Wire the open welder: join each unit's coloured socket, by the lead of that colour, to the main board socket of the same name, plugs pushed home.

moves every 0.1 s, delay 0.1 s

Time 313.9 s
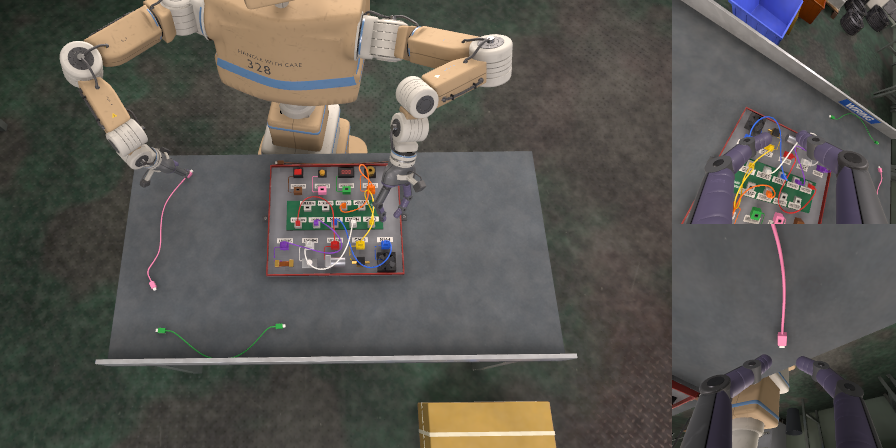C570 R383843422521594528419500559027t500478646i500522646e349749446 L536788361487580442417459461027t500522646i500478646e590728431

R504522501505498496500
R504525501
R502521501501500499500t500505500i500495500
R500515502
R500509502t500505500i500495500
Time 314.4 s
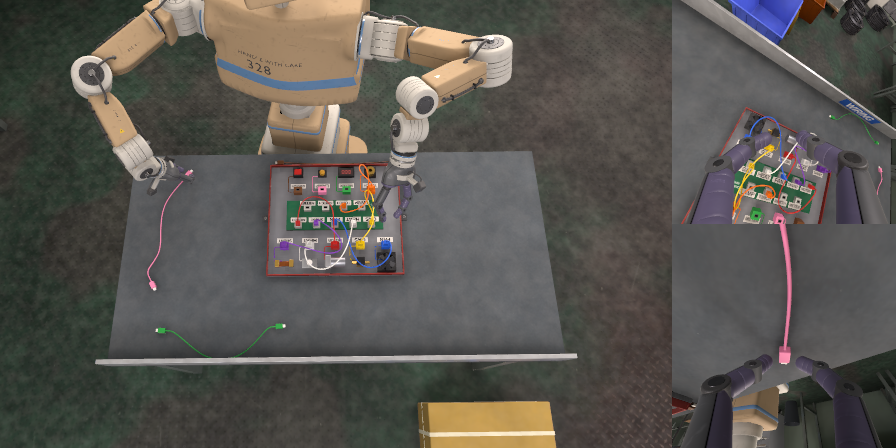C570 R384854422524591533419500558021t500481646i500519647e352757442 L536788361487580442417459461027t500522646i500478646e590728431

Rt500505500i500495500
R500500501t500505500i500495500
Rt500505500i500495500
Rt500506500i500495500
Rt500502499i500499500
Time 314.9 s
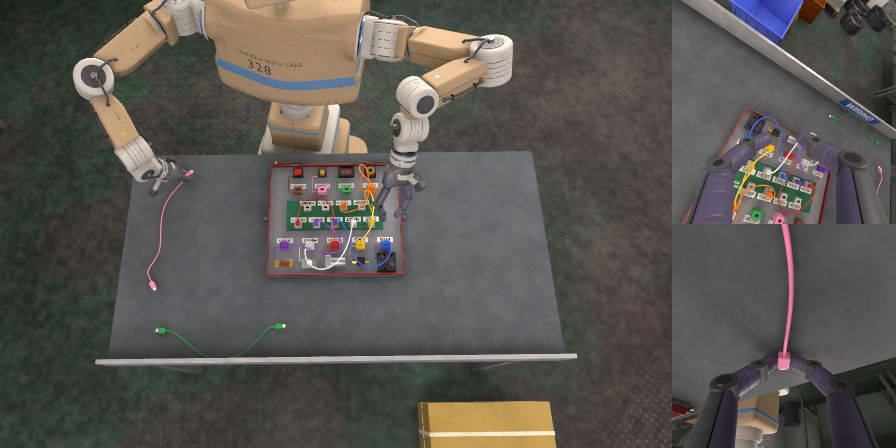C570 R384855422524591533419500558012t500485647i500514647e352758442 L537788361487580442417459461027t500522646i500478646e590728431

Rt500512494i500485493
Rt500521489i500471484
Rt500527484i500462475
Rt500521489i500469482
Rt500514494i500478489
